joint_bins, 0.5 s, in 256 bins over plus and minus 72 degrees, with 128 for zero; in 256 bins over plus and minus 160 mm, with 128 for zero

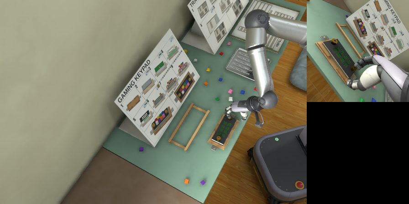R joints 115 24 54 122 69 83 -43, 436 -55 56, 0 0 -100, 79 -61 0, 40, tips 12 13 104, 20 66 105, 6 66 105, -8 34 55. Torso joints 745. Base. Camera 816 546 1312, -4 -53 -85, -97 24 -10

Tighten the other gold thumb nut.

152 161 93 133 111 43 19 129 128 128 128 128 128 128 128 128 128 128 128 128 128 128 128 128
